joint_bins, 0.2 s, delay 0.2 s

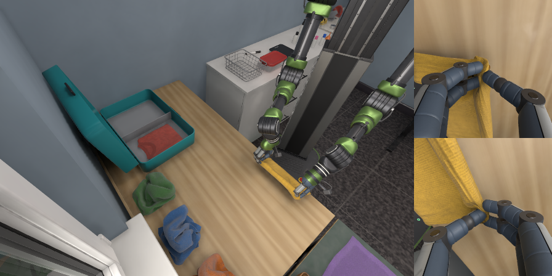R joints 0 16 76 20 -107 44, 569 -202 66, 25 -12 -96, 70 -66 27, 0, tips 0 -5 141, 12 8 144, -12 6 144. L joints -18 19 65 23 -31 149, 662 4 66, 25 -12 -96, 79 -55 27, 0, tips 0 7 142, 12 -9 144, -12 -9 145. Torso joints 718. Base. Camera 1231 -192 942, -58 -27 -77, -46 89 3

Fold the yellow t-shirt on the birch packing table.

128 128 128 128 128 128 0 128 128 128 128 128 128 128 128 128 128 128 128 128 128 128 0 128 128 128 128 128 128 128 128 128 128 148 119 128
